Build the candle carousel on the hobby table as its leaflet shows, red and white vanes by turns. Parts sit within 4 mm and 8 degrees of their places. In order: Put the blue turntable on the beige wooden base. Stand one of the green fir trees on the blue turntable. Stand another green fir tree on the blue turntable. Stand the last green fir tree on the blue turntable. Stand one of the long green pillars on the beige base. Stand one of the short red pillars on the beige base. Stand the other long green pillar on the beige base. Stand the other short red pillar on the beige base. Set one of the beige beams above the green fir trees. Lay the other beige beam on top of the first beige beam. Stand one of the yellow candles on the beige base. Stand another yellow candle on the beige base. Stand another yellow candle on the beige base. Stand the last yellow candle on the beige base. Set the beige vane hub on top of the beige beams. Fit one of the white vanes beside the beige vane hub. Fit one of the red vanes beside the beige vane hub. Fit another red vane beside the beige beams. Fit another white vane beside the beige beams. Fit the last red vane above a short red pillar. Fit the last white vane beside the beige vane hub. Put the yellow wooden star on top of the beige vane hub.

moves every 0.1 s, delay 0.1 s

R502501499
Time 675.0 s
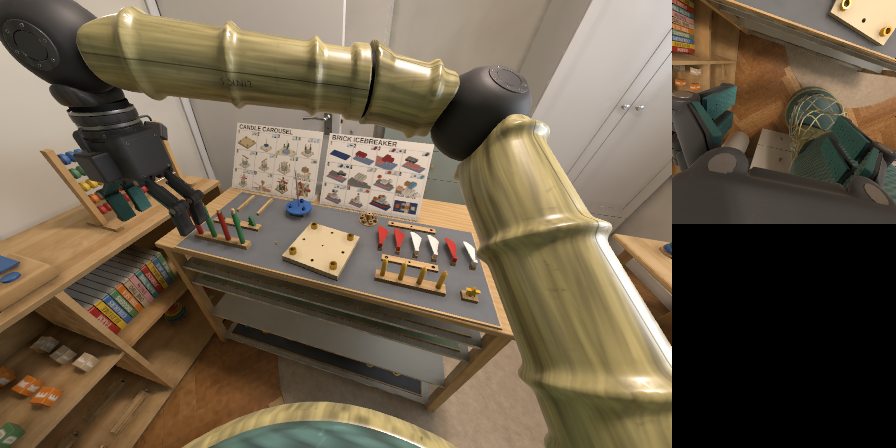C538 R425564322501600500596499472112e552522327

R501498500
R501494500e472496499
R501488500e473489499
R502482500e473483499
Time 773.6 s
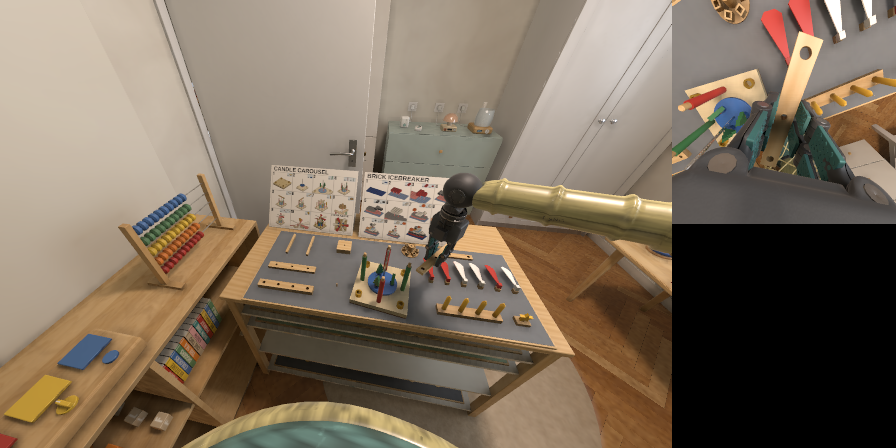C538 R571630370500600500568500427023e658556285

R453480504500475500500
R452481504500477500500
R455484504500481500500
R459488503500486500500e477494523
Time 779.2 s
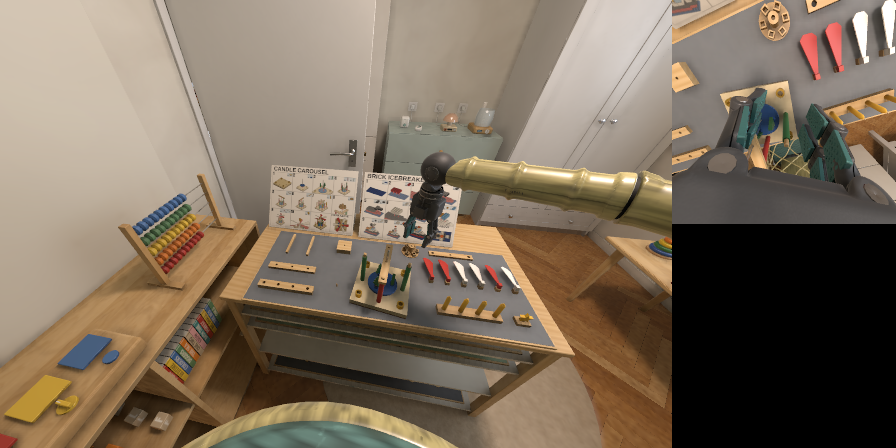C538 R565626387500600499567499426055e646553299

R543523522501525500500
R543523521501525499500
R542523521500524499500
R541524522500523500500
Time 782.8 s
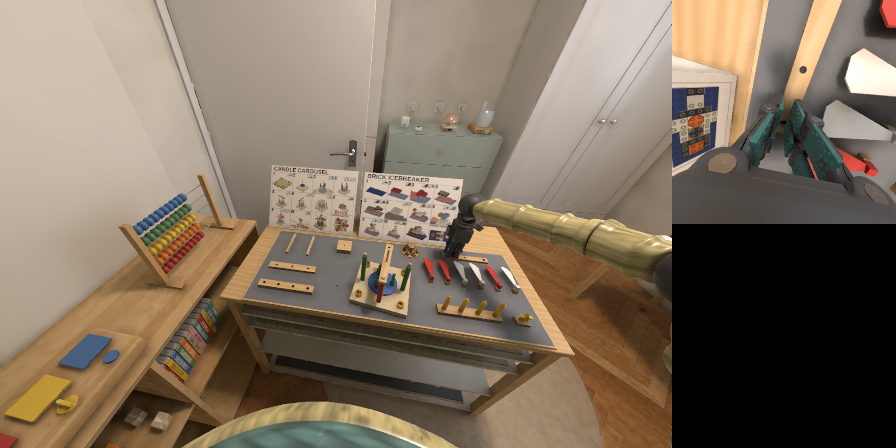C538 R616671413500600499484499401013e647577303

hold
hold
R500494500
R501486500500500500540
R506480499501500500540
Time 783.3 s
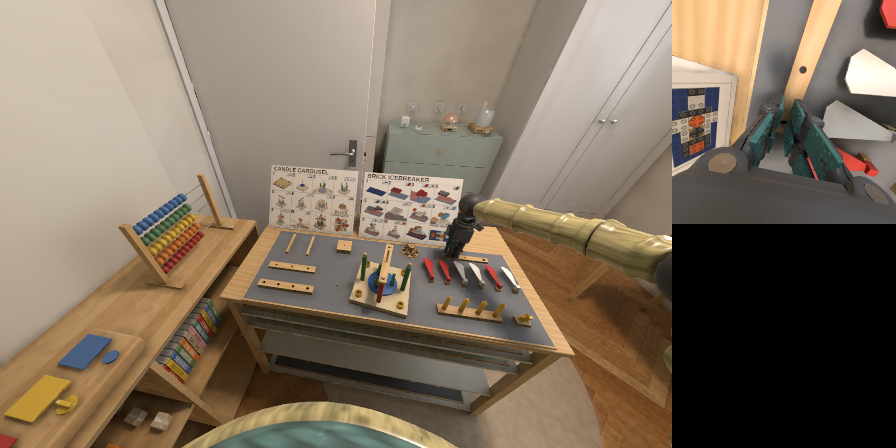C538 R616670413500600499484499401013e647576302

R513481497501500500537
R522486495
R527491495
R526497495
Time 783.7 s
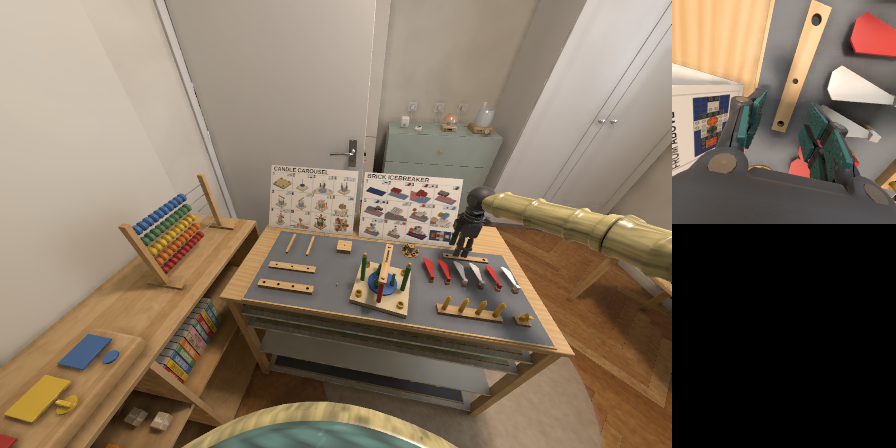C538 R621663412500600500484500401054e650573299

R520502496
R511506498501500500500
R504507499
R500504499
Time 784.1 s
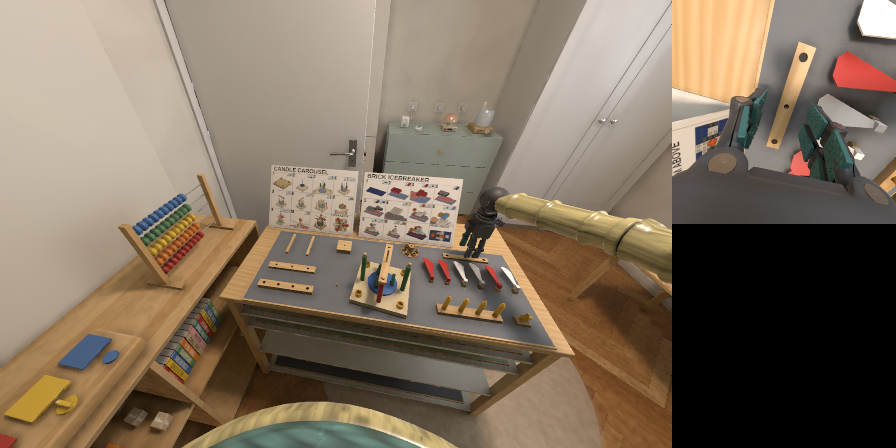C538 R630663411500600501484501401054e652574296

hold
hold
hold
R499501499499501500500
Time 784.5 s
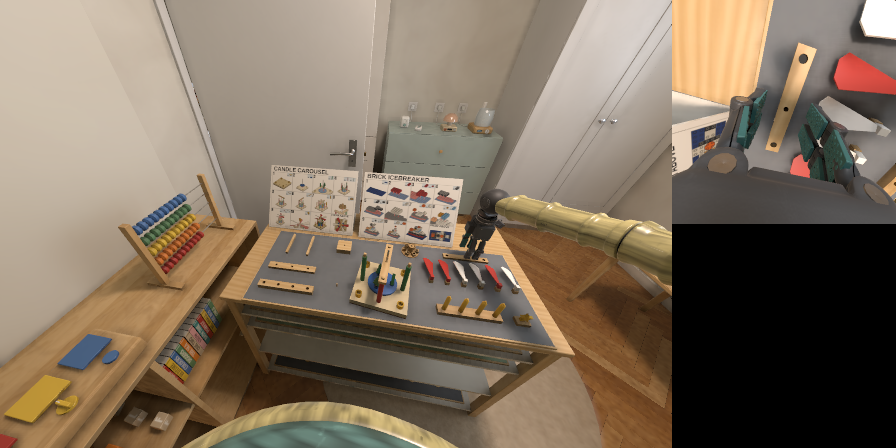C538 R630664410500600501484501401054e653574296

R498503498499501500480
R497505498
R497507498
R499510499
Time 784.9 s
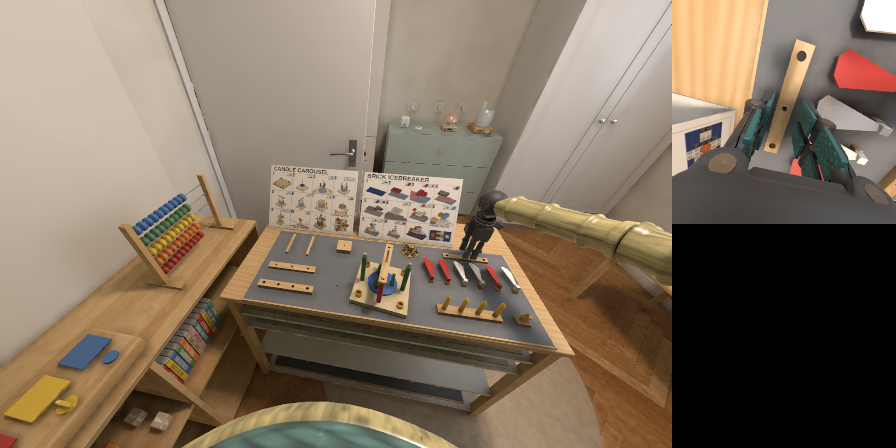C538 R630666410500600500483500401034e652574296

R499513500
R499513500
R500511500
R500506500
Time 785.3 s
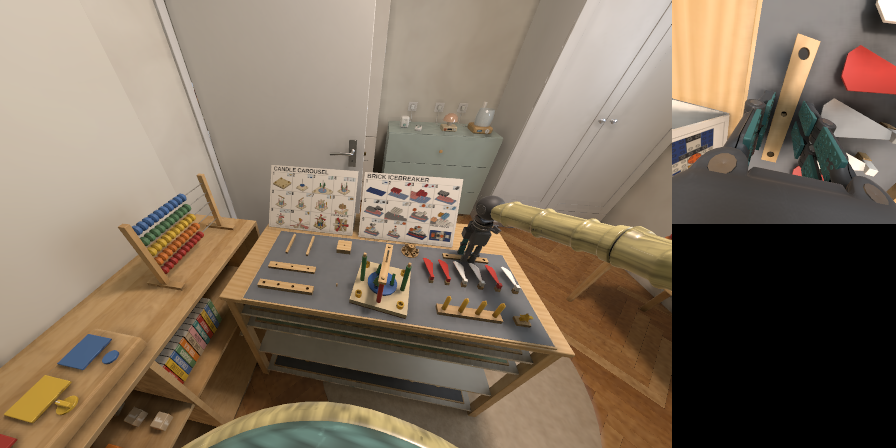C538 R629671410500600500483500401034e652577296

R499503500
R499501500
R500500500500500499479
hold
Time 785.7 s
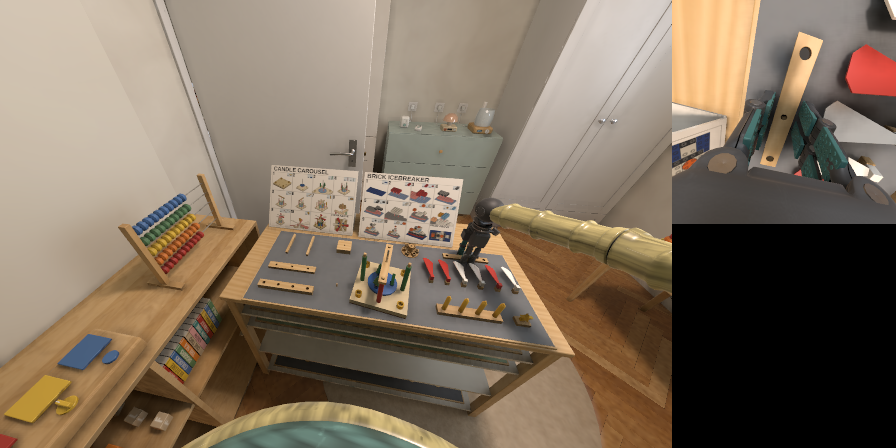C538 R630673410500600500483500401034e652578297

R499499500500500500500
hold
hold
hold
R498489499
